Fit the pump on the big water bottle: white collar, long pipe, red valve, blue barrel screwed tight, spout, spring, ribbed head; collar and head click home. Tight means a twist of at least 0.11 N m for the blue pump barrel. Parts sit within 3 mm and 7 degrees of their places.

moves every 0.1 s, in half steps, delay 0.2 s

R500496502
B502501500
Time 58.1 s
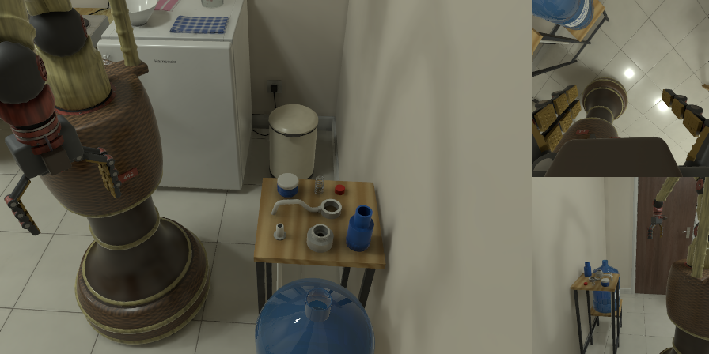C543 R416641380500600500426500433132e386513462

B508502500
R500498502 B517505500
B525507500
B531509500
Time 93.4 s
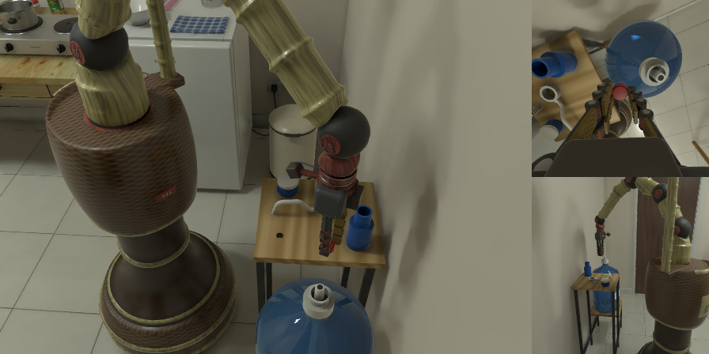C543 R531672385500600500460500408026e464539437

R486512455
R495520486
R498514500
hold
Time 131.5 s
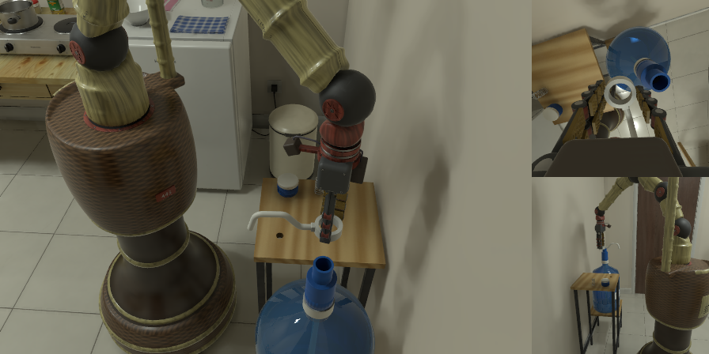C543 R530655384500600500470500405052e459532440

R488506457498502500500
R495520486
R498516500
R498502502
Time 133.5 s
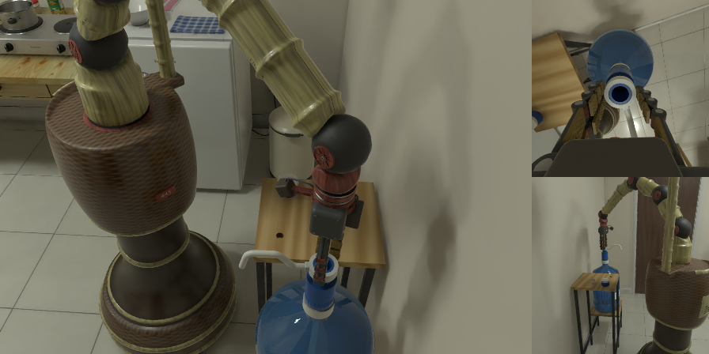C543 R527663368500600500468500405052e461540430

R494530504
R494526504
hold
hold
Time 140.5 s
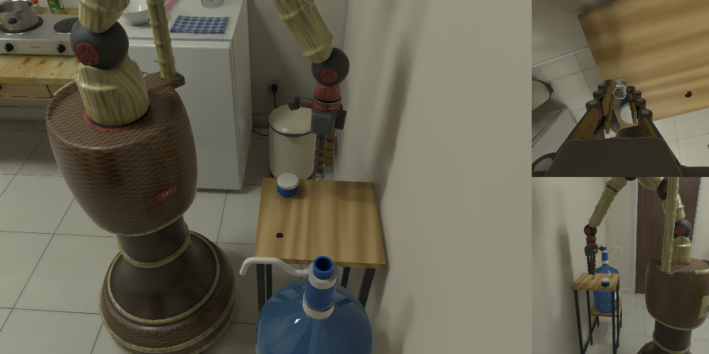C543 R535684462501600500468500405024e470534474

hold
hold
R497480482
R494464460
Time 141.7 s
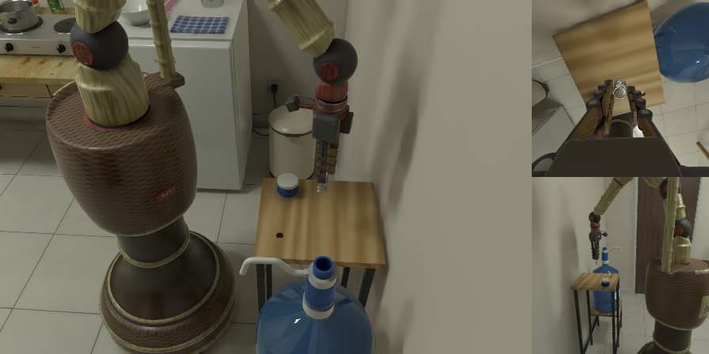C543 R533666432501600501468501405024e460526463

R488456405
R488460405
R488460405
R488458405
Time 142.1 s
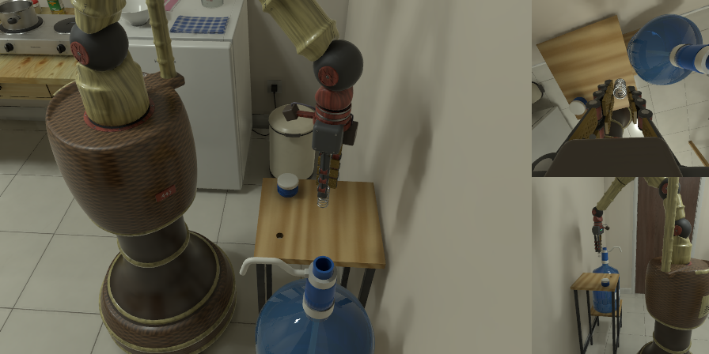C543 R531657411500600501468501405024e457526455

R488460405
R488460403498502500500
R488464403
R488466405
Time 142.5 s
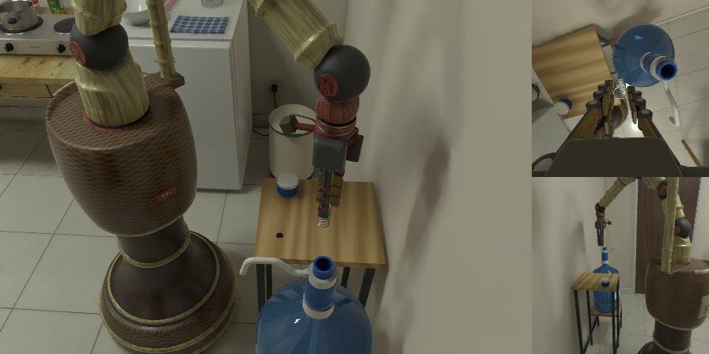C543 R529649390500600501468501405024e455527446

R489476418
R491486434
R493504464
R496516488
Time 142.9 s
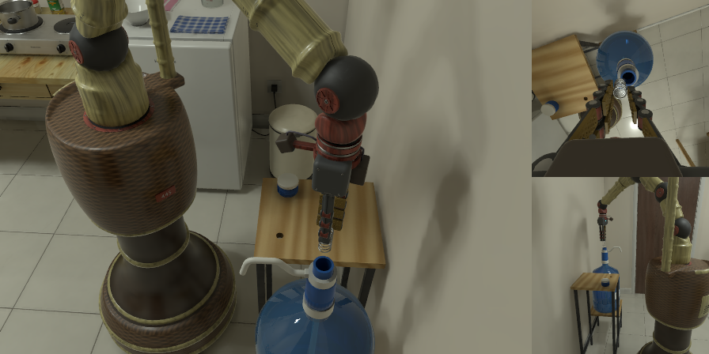C543 R528643373500600501468501405024e455531437

R496514500
hold
hold
hold
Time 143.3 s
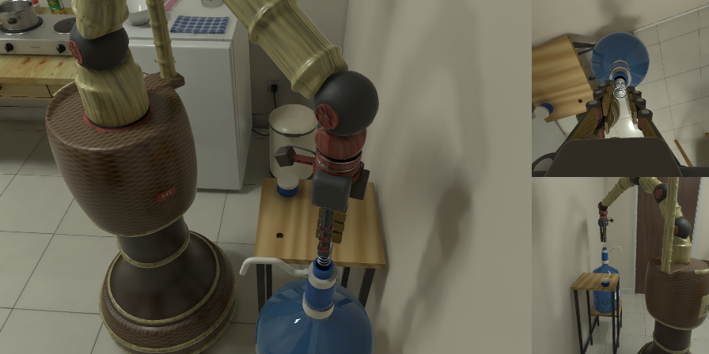C543 R527646368500600500468500405024e456533434

R498498500
hold
R498498500
hold
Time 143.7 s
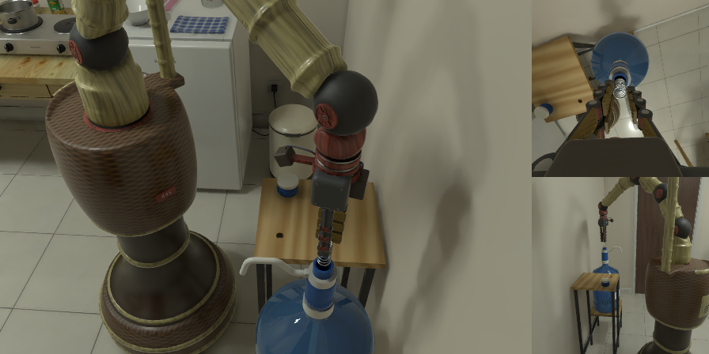C543 R527646368500600500468500405024e456533434

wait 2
R498502500502500502500
R498510502504500504500
R498516502
R498518500
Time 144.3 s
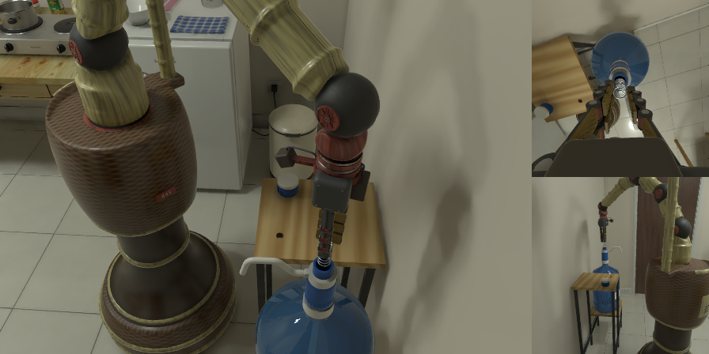C543 R527647368499600501468500405024e457534434

R496522500
R496528502
R496532502
R496530500
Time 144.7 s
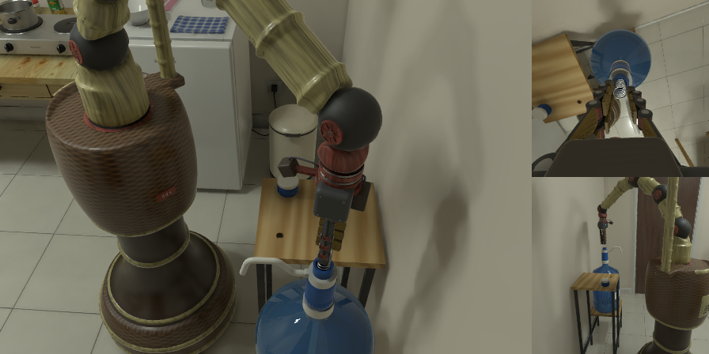C543 R527652368498600502468501405024e459537432

R496522500
R498512500
hold
R496498502
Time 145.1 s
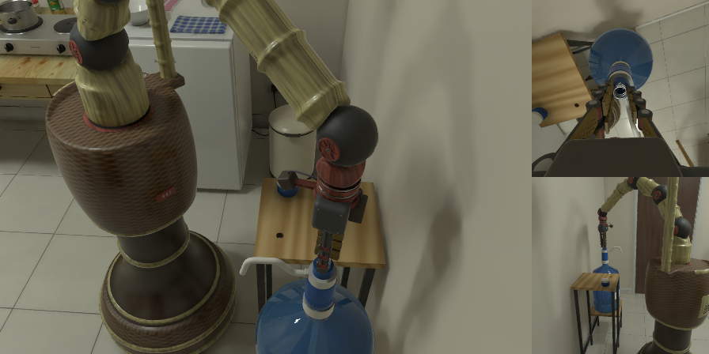C543 R527658368498600502468501405024e460539431

hold
hold
hold
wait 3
R496494500
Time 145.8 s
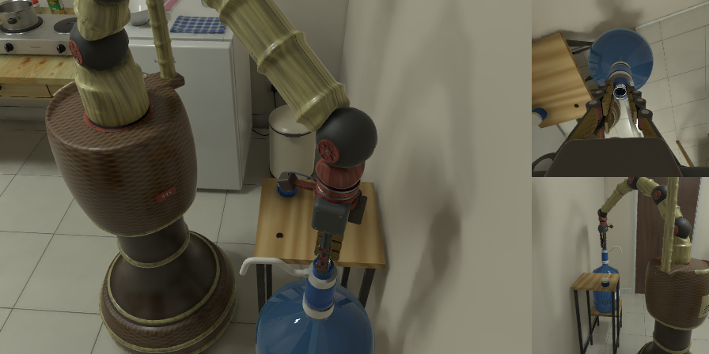C543 R527659368498600502468501405024e460539430

hold
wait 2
R498498502500500500510
R498496502500500500505
hold
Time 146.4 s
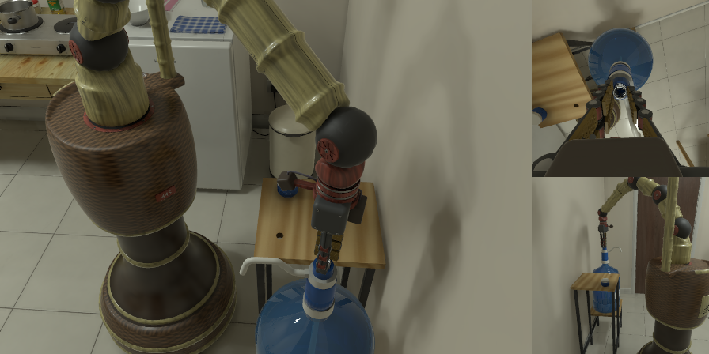C543 R527659368498600502468501405024e460539430

hold
R496496500
hold
R496496500500500498505
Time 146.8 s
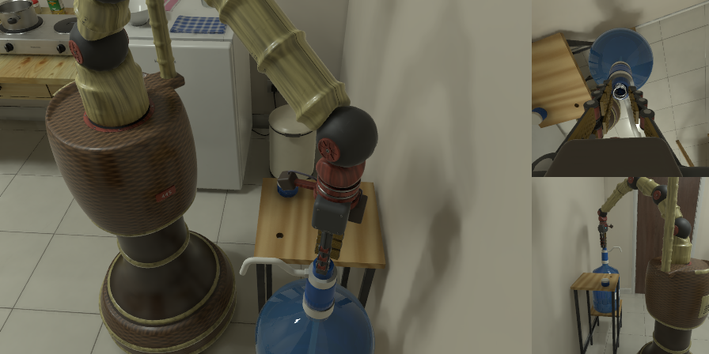C543 R527659368498600502468501405029e460539431

hold
R496498500500500500500
hold
hold
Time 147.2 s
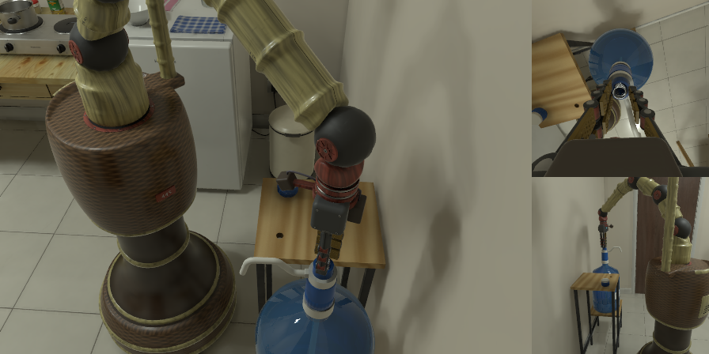C543 R527658368499600502468501405029e460539431

R498496502
R496484506500500500540
R496466512500500500540
R493462534500500498539
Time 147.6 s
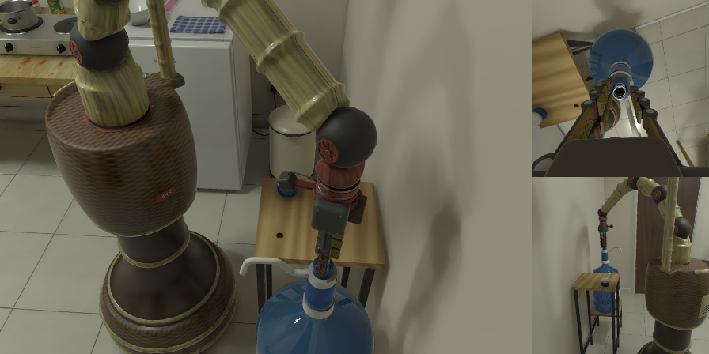C543 R527659368498600502468501405035e460539430

R487474568
R484490593
R484504603
R486516602500500500500
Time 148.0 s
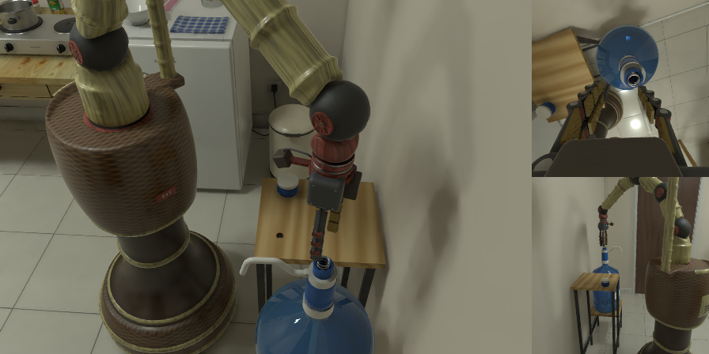C543 R526653378499600501468501405066e457533436

R484524599
R484526599
R484528601
R484530601
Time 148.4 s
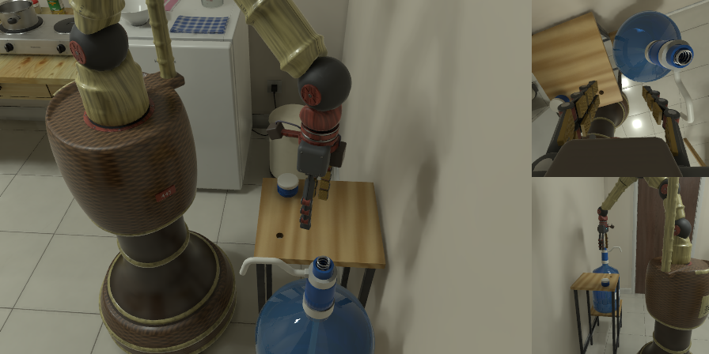C543 R523657400499600501468500405076e454526448

R484532599500500500500
R484534597
R484536595
R484540595502498498500
